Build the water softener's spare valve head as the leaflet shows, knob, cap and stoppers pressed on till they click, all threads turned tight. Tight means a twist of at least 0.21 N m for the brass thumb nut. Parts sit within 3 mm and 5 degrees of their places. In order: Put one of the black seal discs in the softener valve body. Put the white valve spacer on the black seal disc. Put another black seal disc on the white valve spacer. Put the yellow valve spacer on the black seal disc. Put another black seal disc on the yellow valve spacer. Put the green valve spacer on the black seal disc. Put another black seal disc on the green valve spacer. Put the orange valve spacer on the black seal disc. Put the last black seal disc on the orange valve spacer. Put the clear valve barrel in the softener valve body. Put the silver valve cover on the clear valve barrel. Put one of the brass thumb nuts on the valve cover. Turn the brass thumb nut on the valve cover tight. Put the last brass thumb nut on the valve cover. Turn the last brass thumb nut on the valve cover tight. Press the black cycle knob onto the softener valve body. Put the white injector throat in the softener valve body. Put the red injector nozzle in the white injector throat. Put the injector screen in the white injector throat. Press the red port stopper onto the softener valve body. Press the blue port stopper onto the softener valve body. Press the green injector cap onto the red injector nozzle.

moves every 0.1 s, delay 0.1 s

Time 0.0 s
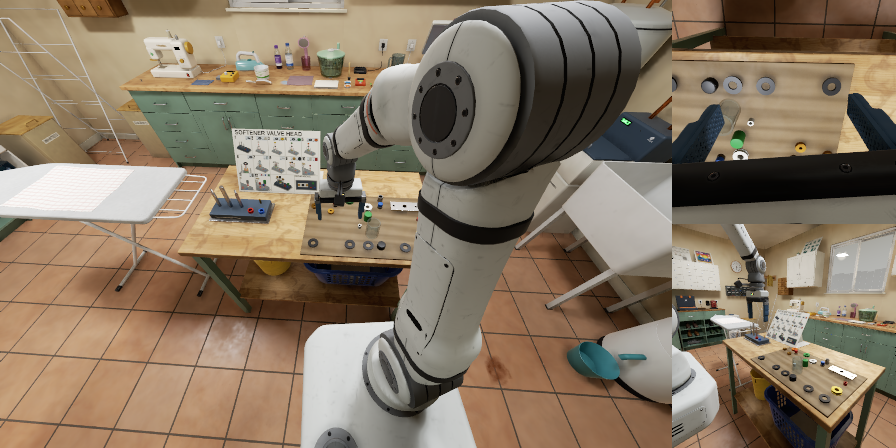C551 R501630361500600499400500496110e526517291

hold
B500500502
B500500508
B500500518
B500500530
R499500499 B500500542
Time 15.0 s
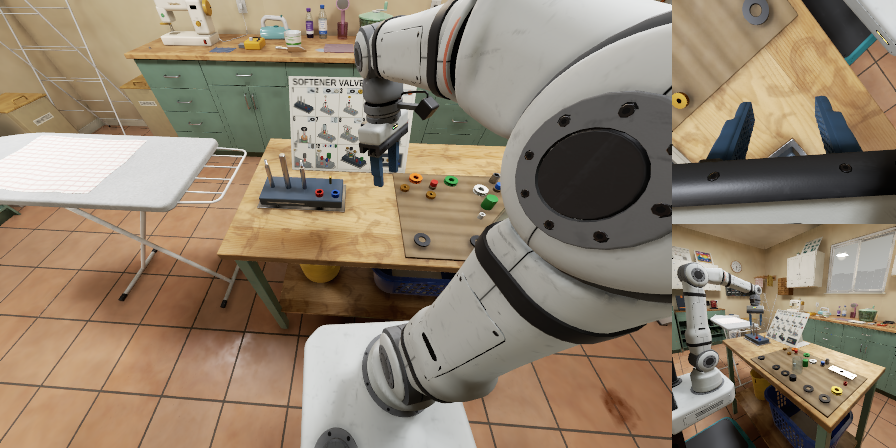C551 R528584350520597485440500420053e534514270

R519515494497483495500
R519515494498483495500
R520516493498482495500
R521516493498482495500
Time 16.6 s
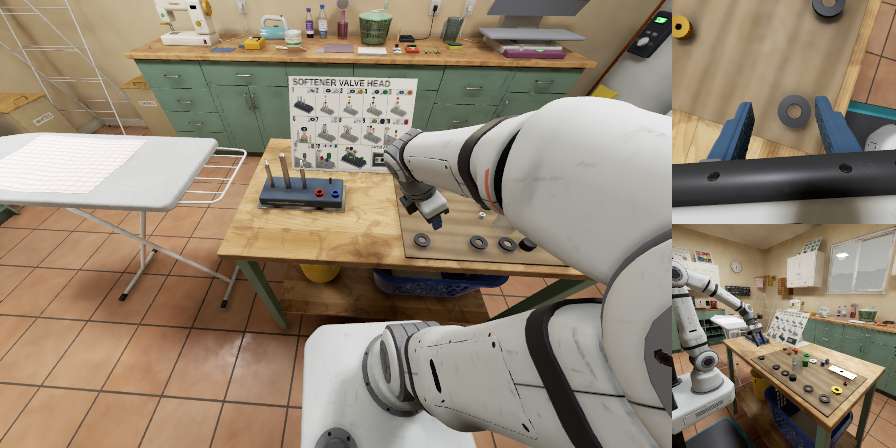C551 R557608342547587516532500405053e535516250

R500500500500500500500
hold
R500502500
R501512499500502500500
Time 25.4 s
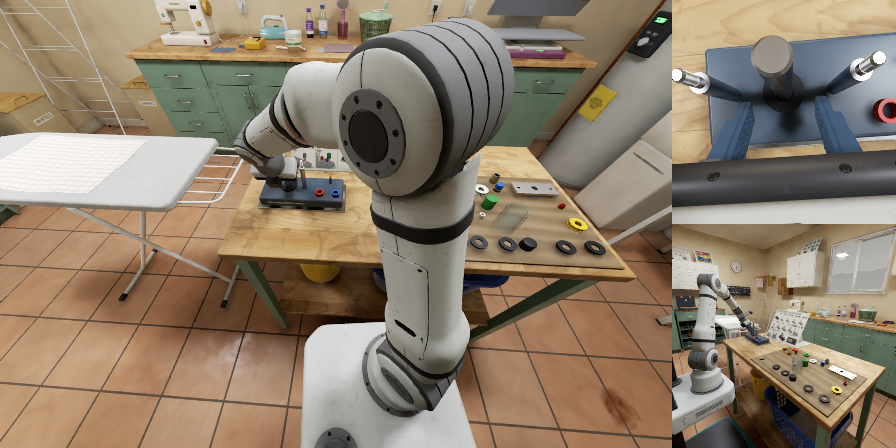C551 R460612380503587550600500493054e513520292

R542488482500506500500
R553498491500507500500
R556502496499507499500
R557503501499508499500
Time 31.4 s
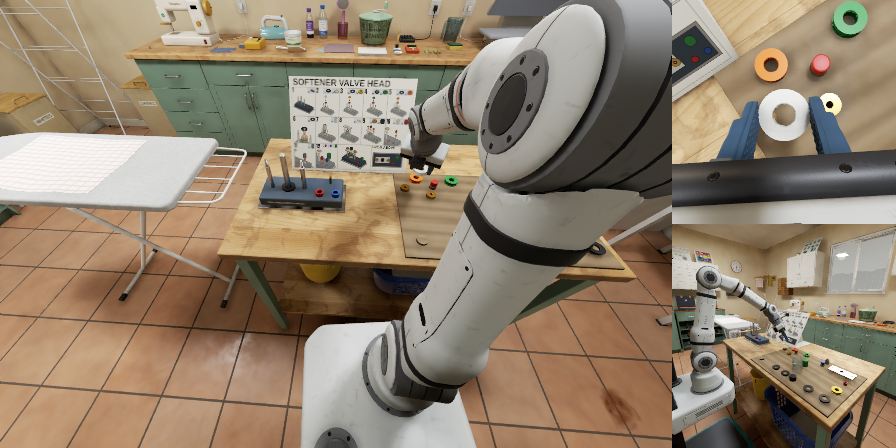C551 R560607391527586542585499447042e537516284

R444487499500492501500
R443486499499492501500
R443486499499492501500
R444486499500492501500
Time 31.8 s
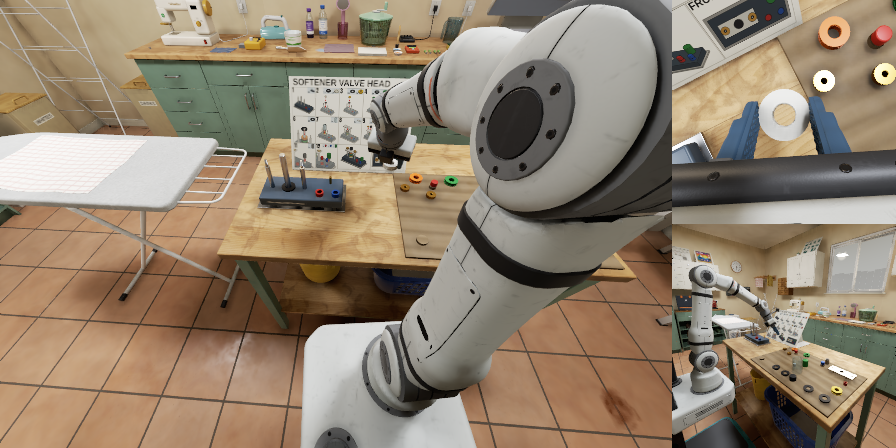C551 R536601390522587544590499457042e533515279

R444486499500492501500
R443486499500492501500
R443486500500492500500
R444487499500492500500
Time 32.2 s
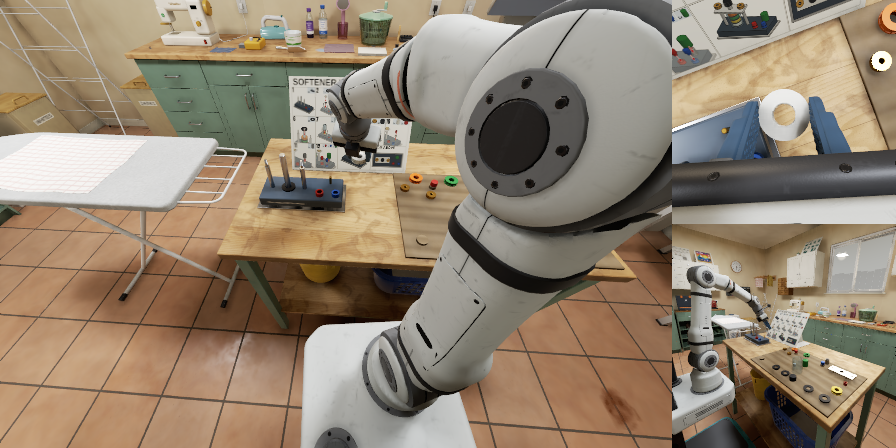C551 R512596389516587547595500468042e531515279

R443487499500491501500
R443486499500490501500
R444486499500491501500
R444487499500493501500
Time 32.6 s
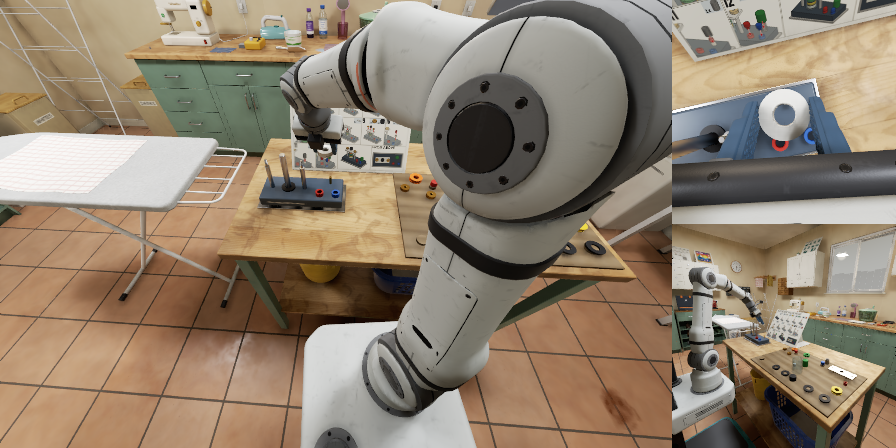C551 R491590389511587548598500479042e527516282

R445487499500493500500
R449488499500493500500
R461490499500495501500
R473493499500496501500
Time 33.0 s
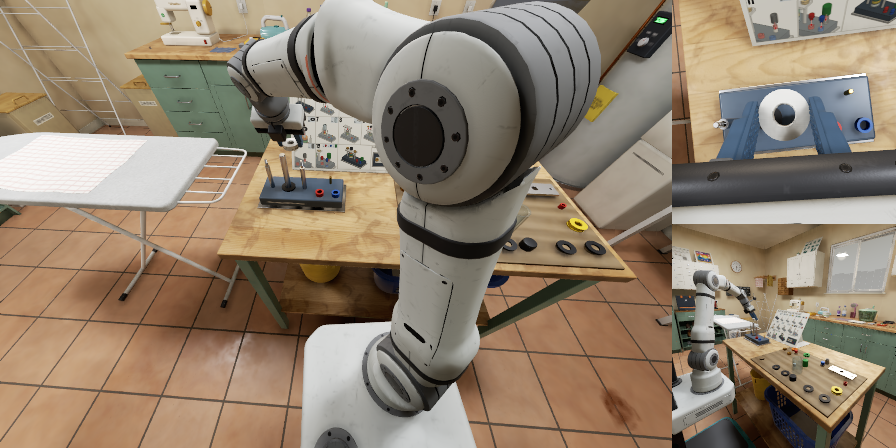C551 R466584388505587549600499490042e520517287

R486496500
R494499500
hold
R500499500
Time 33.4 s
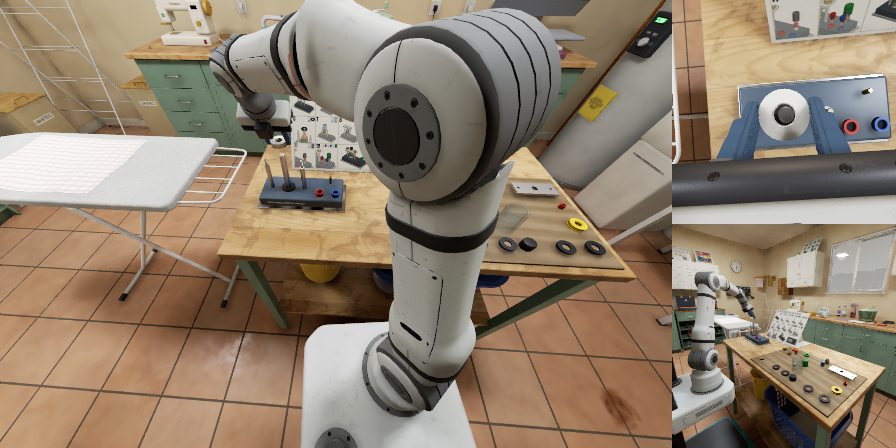C551 R460583388503587549600500493042e517518289

hold
hold
R500500500
hold
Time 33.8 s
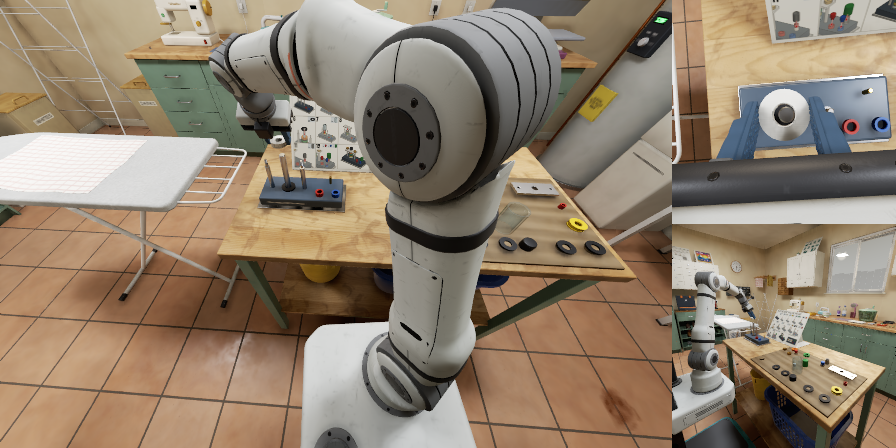C551 R460583388503587549600500493042e517518289

R500502500
R500510500
R500518500
R500519500
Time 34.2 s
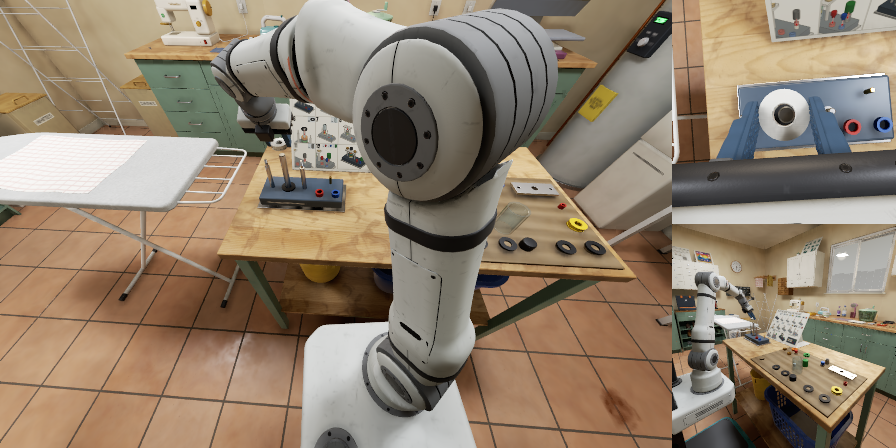C551 R460586388504587549600500493042e516518289

R501515500
R501513499
R500514500
R499522500
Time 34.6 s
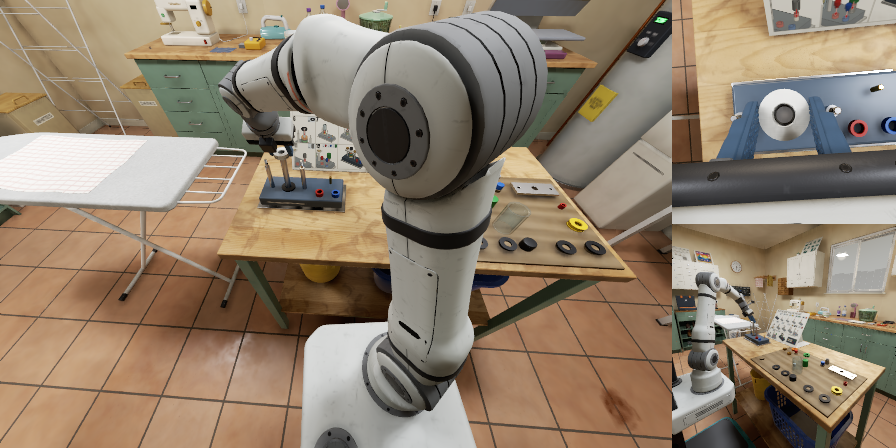C551 R460592388504587550600500493042e516519290

R500530500
R500534500
R500535500
R500535500
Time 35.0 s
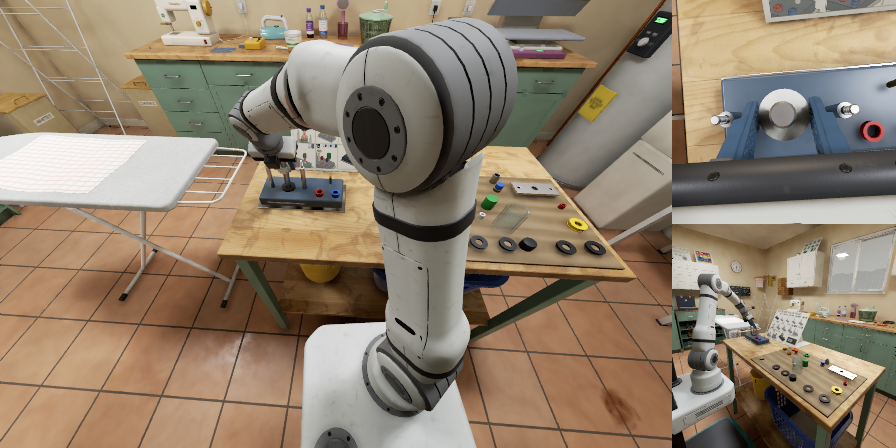C551 R460605388504587549600500493042e513520292

R500533499
R500527499
R500519500
R500509500
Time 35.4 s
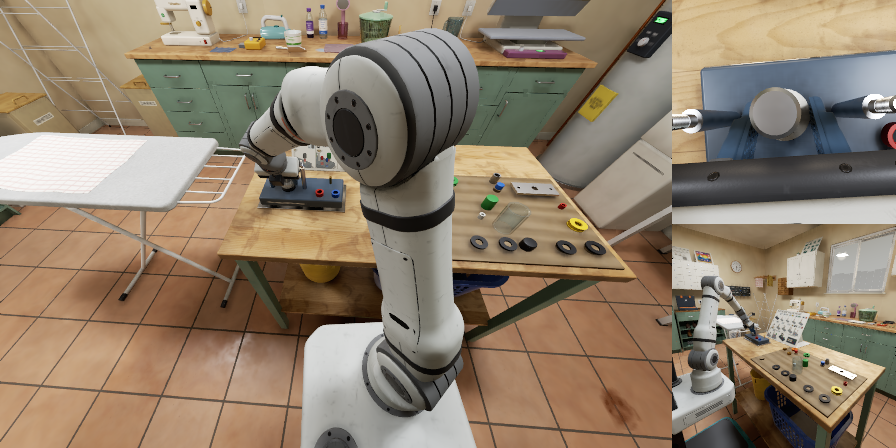C551 R460618388504587550600500493042e510522296

hold
hold
R500500500500500500511
hold
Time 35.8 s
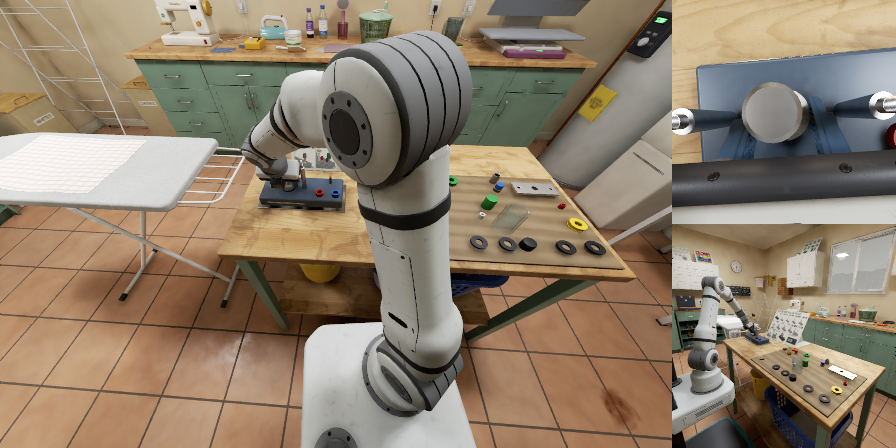C551 R460620388504587550600500493042e509522297

hold
hold
hold
hold
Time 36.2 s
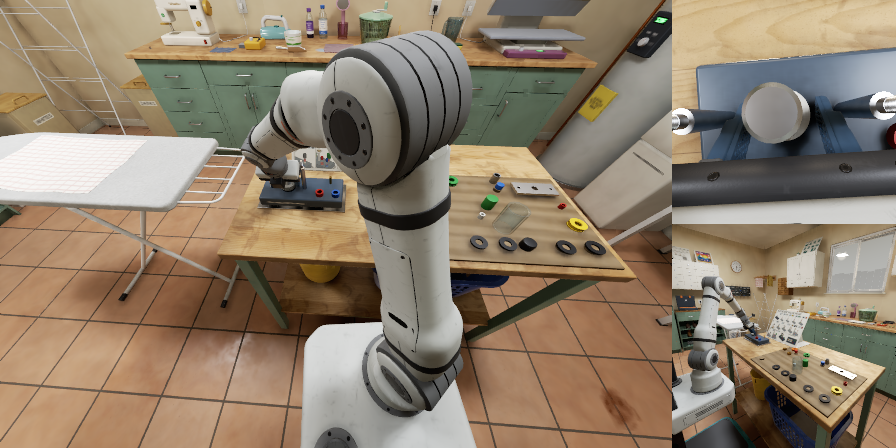C551 R460620388504587550600500493053e509522297

R500495496
R499485488
R500475479
R502467472
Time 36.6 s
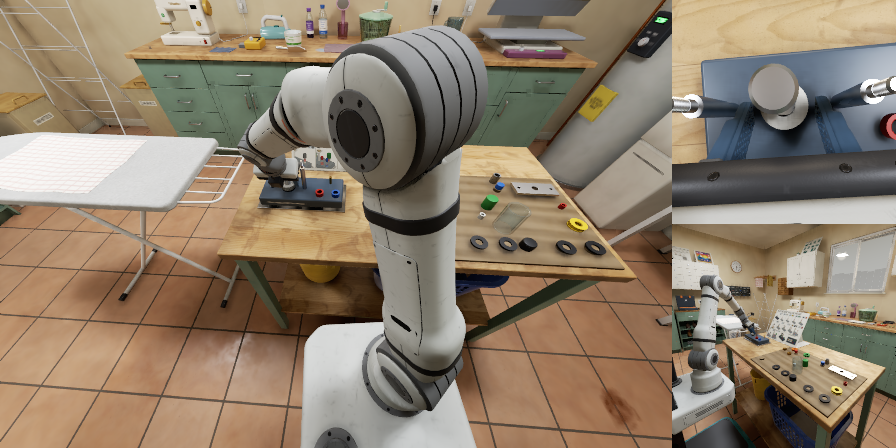C551 R460616385504587550600500493053e511521295

R515471471499503500500
R534483474499509500500
R548495480500512500500
R554500484500512500500
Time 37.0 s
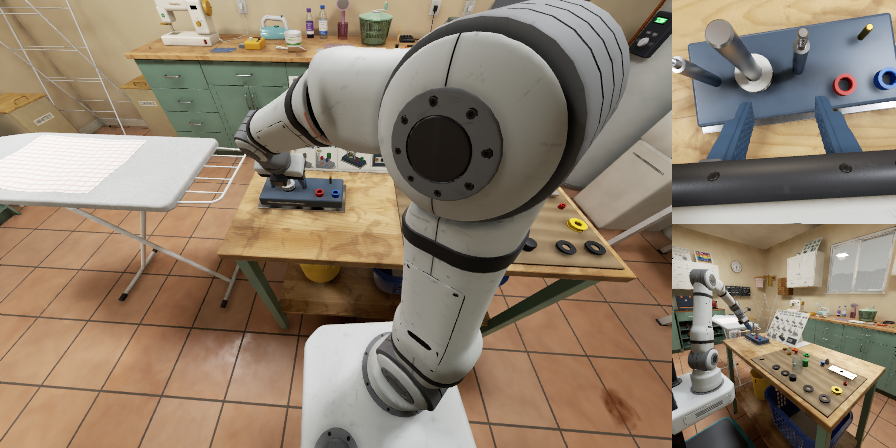C551 R470606373507587549599500485053e520517283

R557503485500513500500
R557504485499515500500
R557504485499516499500
R557504485500516499500
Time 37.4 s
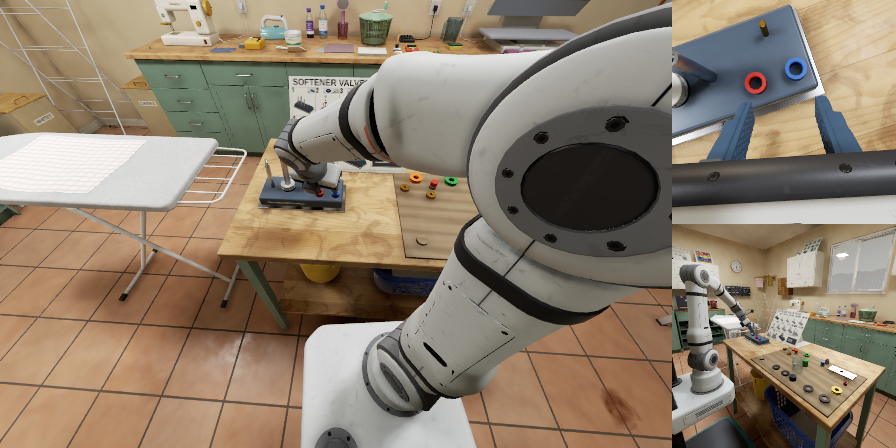C551 R494607367516587546594501465053e530514273

R558504485500515499500
R558504485500515499500
R557504485500515499500
R557504485500515500500
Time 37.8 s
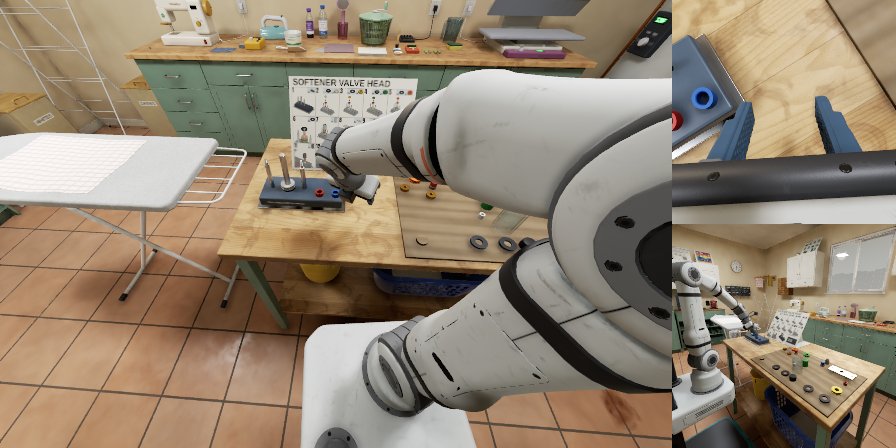C551 R518609360527587542584500446053e536514263

R557503485500514500500
R557503484499514499500
R557504484499514499500
R557504485500515499500
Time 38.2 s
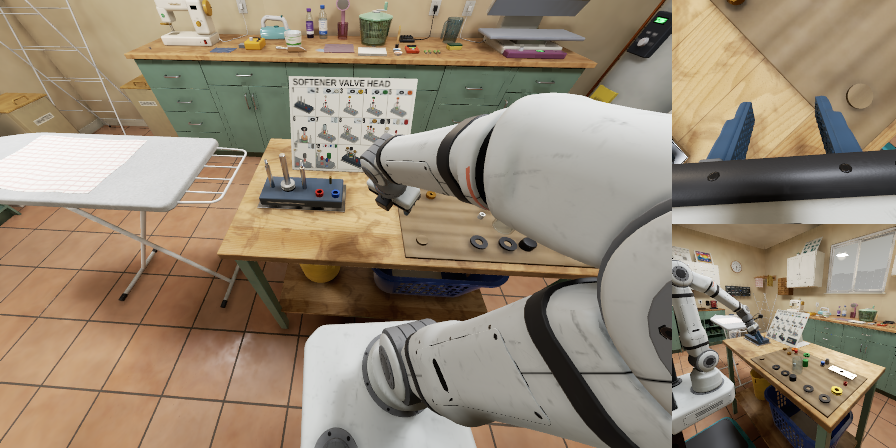C551 R542611353534587535571500429053e537515254

R557504484500516499500
R557504484500516499500
R557504484500516499500
R557503484500515499500
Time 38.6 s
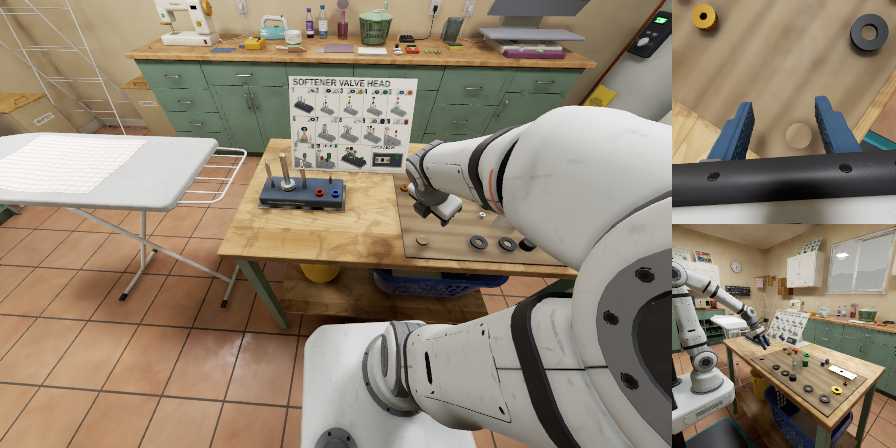C551 R566613347541587526553500415053e533516251

R556503484500513499500
R555503484500512499500
R548503487499511499500
R537502490499509499500
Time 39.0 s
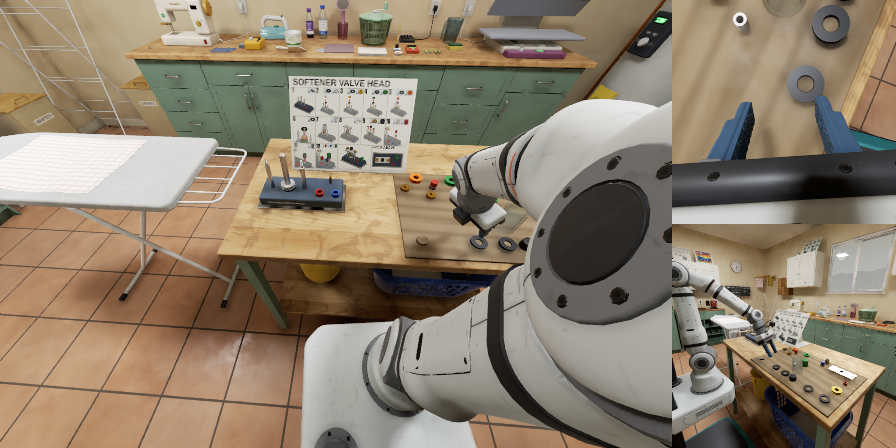C551 R589614340545587518536501407053e530515256

R523501494500506499500
R510500497
hold
hold
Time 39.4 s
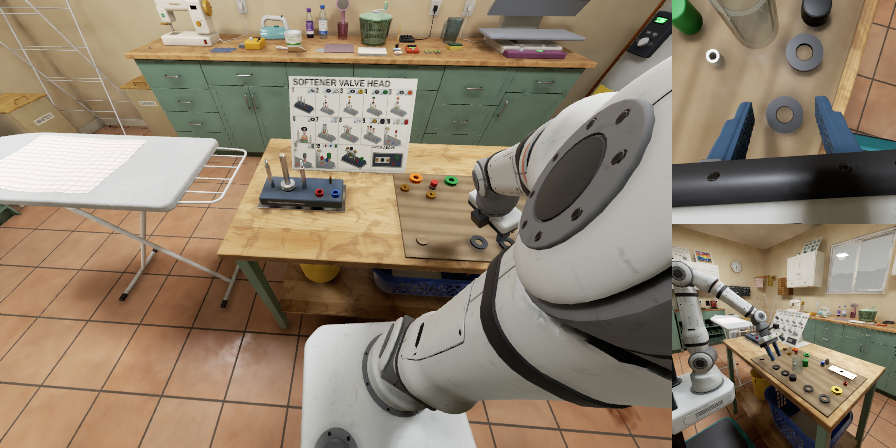C551 R597615338547587515530500404053e531514261

R500508501
R500517501
R500524501
R499526501
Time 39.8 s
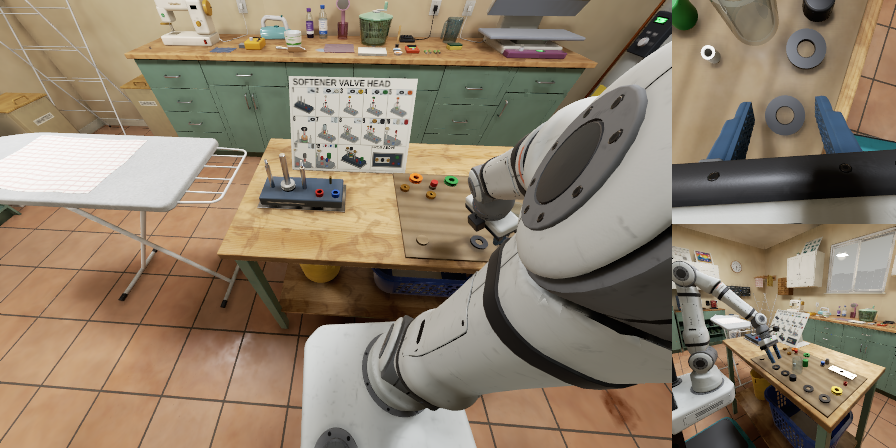C551 R597619338547587514529500404053e532514263

R499523501
R500517501
R500509499
R500503500
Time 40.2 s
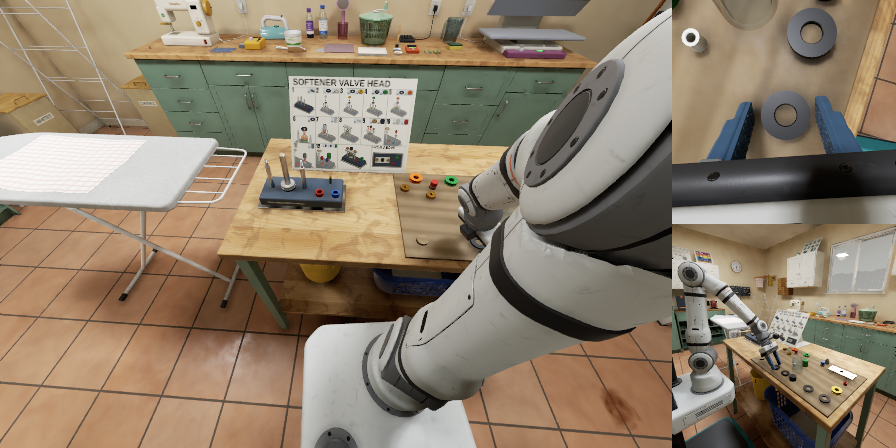C551 R597628338547587514529500404053e536514270

R500500500
hold
R500500500500500500460
R500499500500500500460
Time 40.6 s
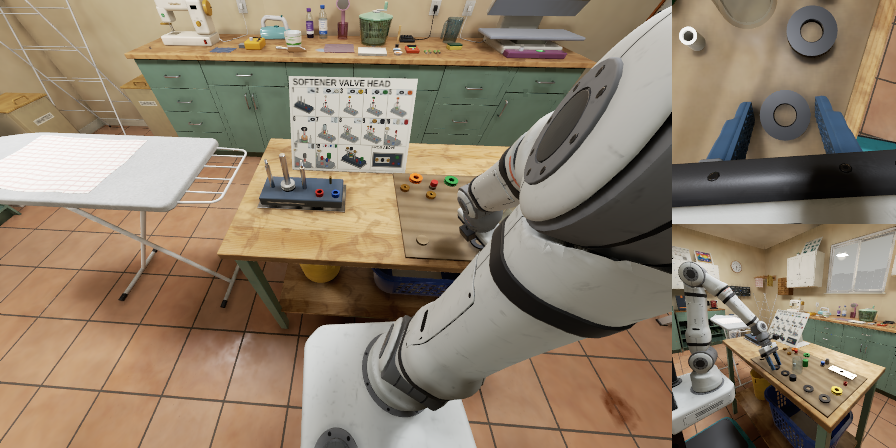C551 R597629338547587514529500404053e536514271

R500500500500500500460
R500500500500500500460
R500500500500500500490
R500500500500500500490
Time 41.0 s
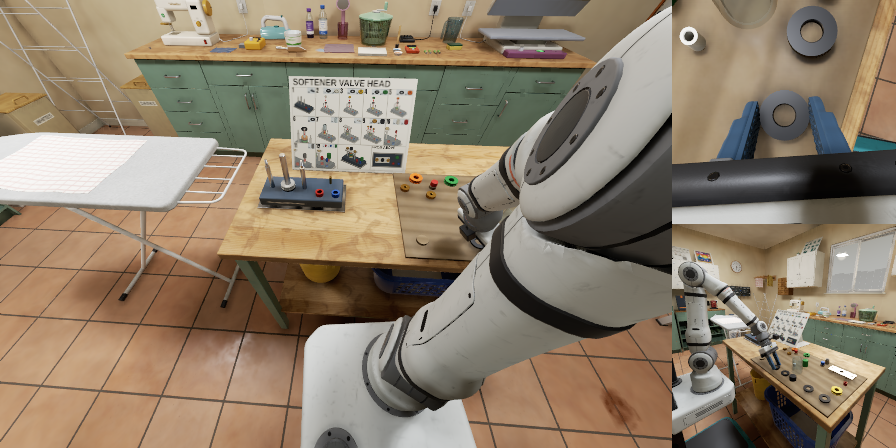C551 R597628338547587515529500404042e536514270

R500498500500500500490
R499488500
R495478502500499500500
R479476508500495500500
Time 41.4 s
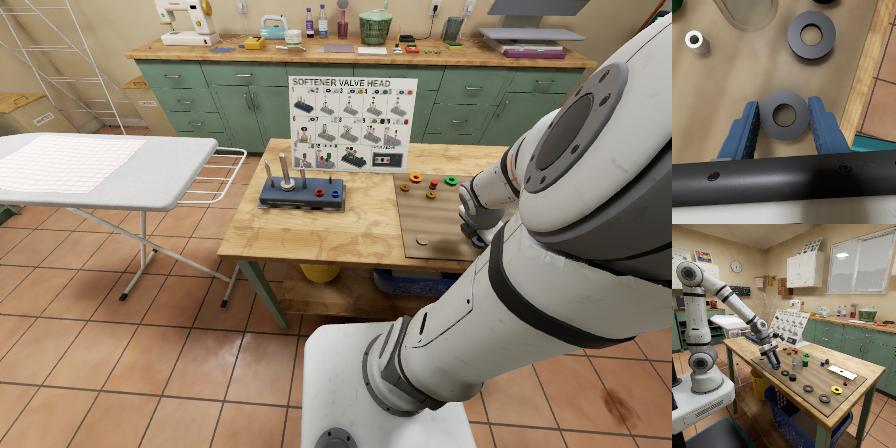C551 R597625338547587515530500404042e535514269

R463479514500491500500
R454482518500489500500
R450485519500488500500
R448487520500487501500
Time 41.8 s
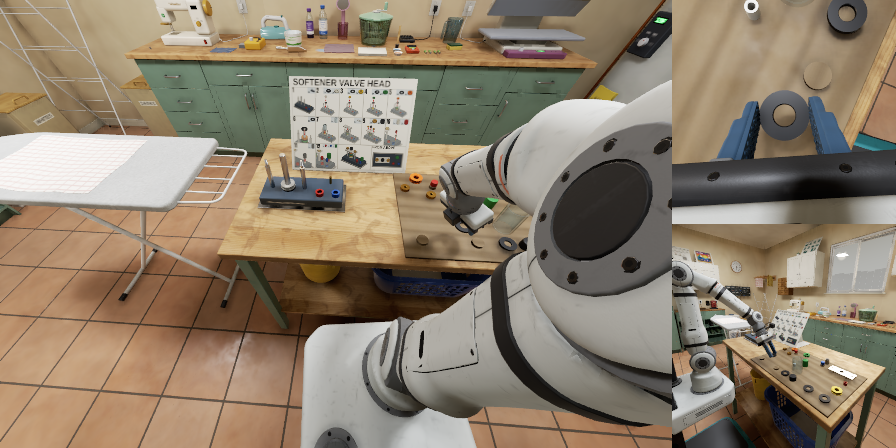C551 R581616344546587521542500409042e532515259

R448486520500486501500
R448486520500486501500
R448487521500486501500
R448487520500486501500
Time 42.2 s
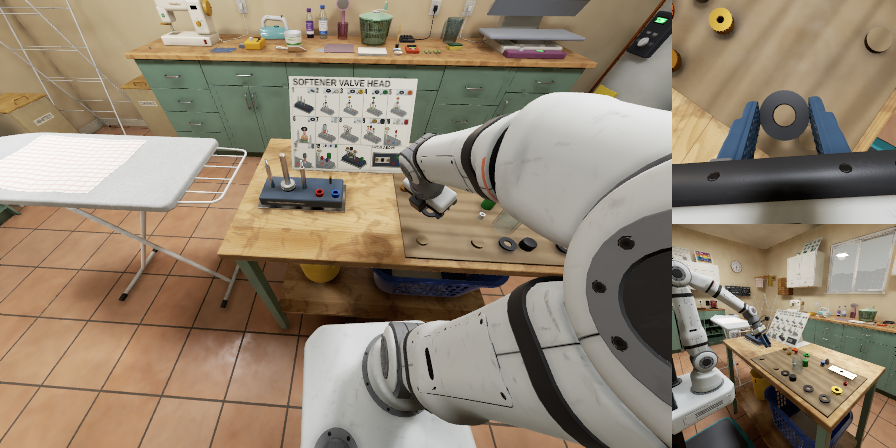C551 R562611352541587528557499418042e534515254

R448487520500486501500
R447487520500487501500
R447487520500487501500
R448486520500487501500
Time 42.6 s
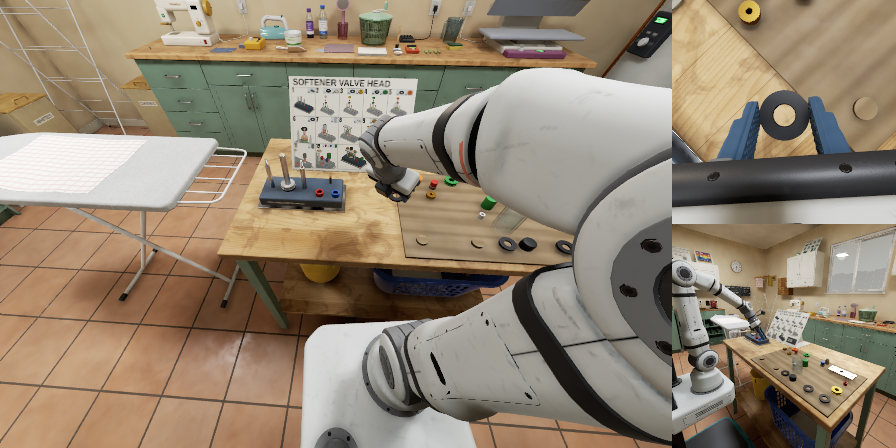C551 R536604361534587536574499433042e536515257

R448486520500486500500
R447487520500486500500
R447487520500487501500
R448486519500487501500
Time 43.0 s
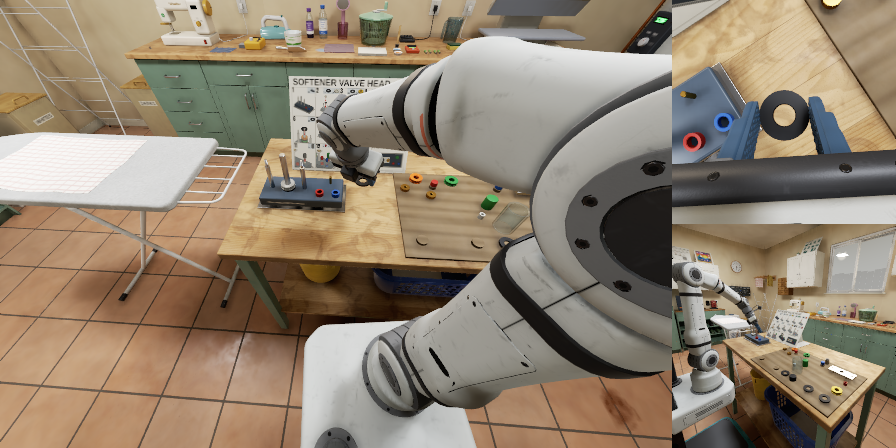C551 R514598369526587542586499448042e535514265

R448487519500486501500
R447487520501485500500
R447487520501485500500
R447486519500486501500
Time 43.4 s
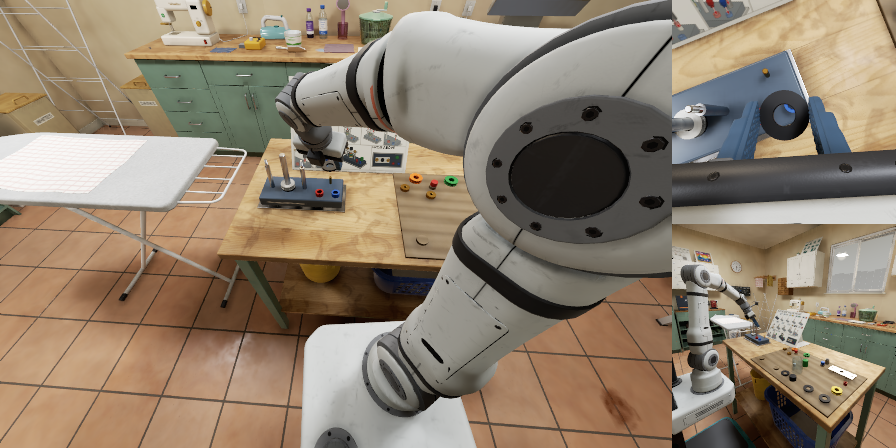C551 R492592377517587547594499467042e530515274

R448486519500487501500
R449487519500488500500
R453488518500490500500
R463491513500492501500
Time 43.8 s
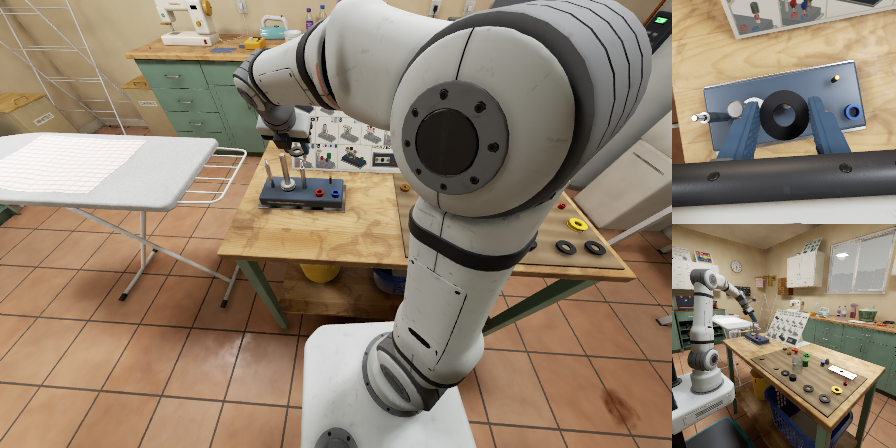C551 R470586385508587548599499485042e522516283

R476494509501494501500
R487496505501496501500
R494498502
hold
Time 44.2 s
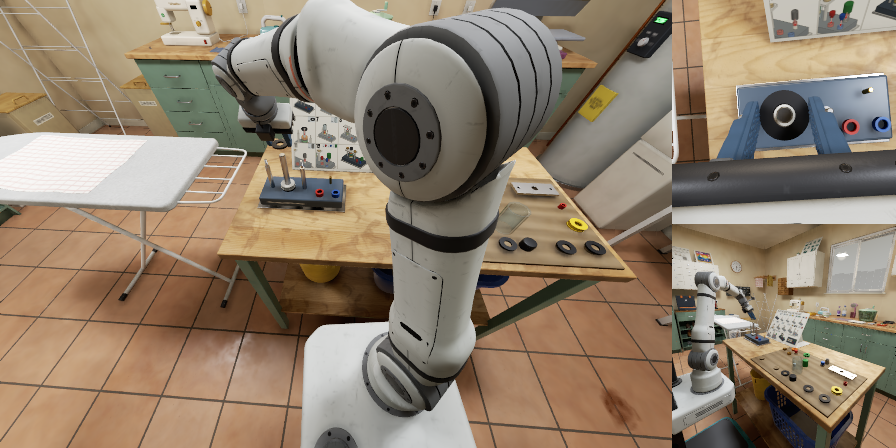C551 R460584388503587549600500493042e517518289

hold
hold
R500509500
R501517500
